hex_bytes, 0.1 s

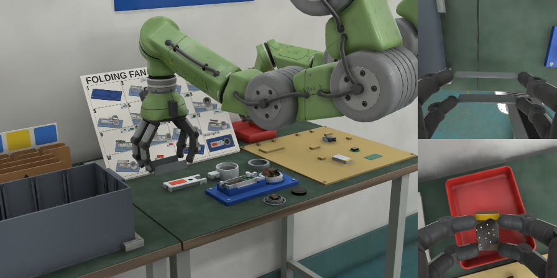R 125 476 1684, -17 87 47, 94 0 35, 21, tips 18 -18 131, 18 19 131, -18 19 131, -18 -18 130. L -101 396 1091, 0 100 0, 84 0 55, 75, tips 18 43 146, 18 -48 146, -18 -46 146, -18 46 146. Base. Camera 1327, -1 31 95, 100 3 0

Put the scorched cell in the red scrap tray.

7C77F488B800800800F2E800800800800800800800800800800800800800800800800800800850800800800800800800800800800800800800800800800
